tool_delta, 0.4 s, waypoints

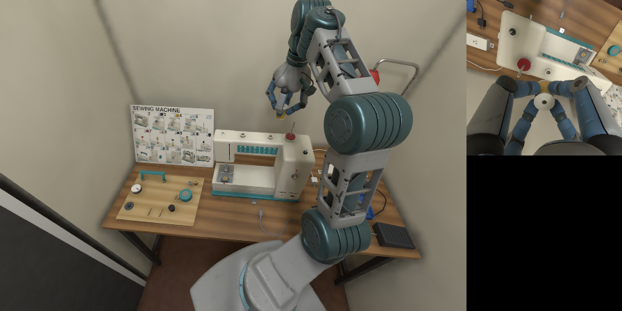R 166 378 565, -3 99 11, -86 -9 50, 26, tips 0 -22 157, 22 0 158, 0 23 157, -23 0 157. Base. Head -26 47. Camera 1533, 0 74 68, 100 0 0

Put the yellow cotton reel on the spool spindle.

R466455513511509510485t500508497i485500493m500485493r515500493 B500500500
